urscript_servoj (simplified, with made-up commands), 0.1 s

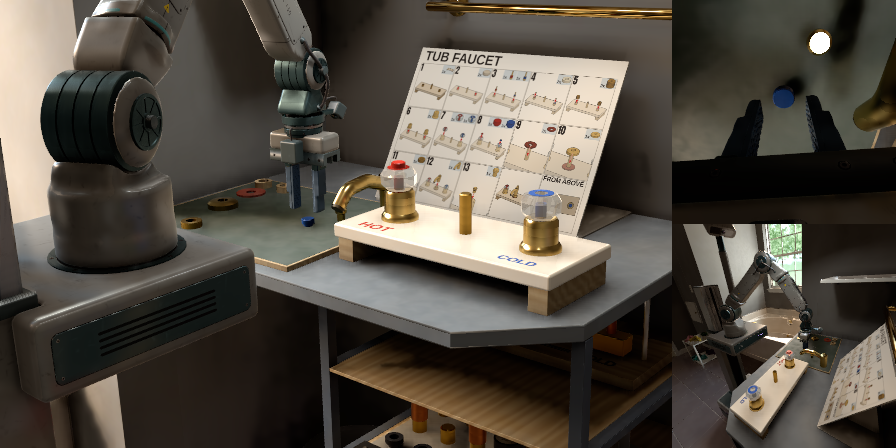R joints -22 42 -6 106 7 33 4, 535 153 50, 0 0 -100, 14 -99 0, 38. Torso joints 568. Base. Camera -557 -961 496, 69 66 -30, 68 -73 -4
servoj([-0.3886, 0.7271, -0.1011, 1.8493, 0.1287, 0.5752, 0.0616])
rq_move(166)
set_torso([0.568])
set_base([0.000, 0.000, 0.0000])

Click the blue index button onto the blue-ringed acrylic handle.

servoj([-0.3838, 0.7622, -0.0947, 1.8488, 0.1329, 0.5381, 0.0581])
